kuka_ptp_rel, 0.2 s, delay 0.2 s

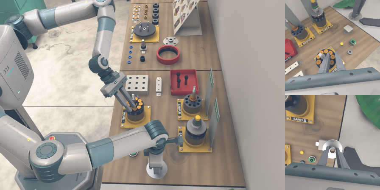R joints 94 35 -103 64 -83 82 -152, 753 -334 101, 0 0 -100, 0 -100 0, 29. L joints 98 20 -108 115 -126 61 78, 625 -44 127, 50 -29 -82, -51 -86 0, 21. Torso joints 727. Base. Camera 783 -798 1094, -8 65 -76, 100 5 -6

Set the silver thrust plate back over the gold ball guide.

R: GRIP(0.4)
L: PTP_REL {A1 0.25, A2 -0.01, A3 0.17, A4 0.10, A5 0.33, A6 0.14, A7 -0.06}
L: GRIP(34.0)
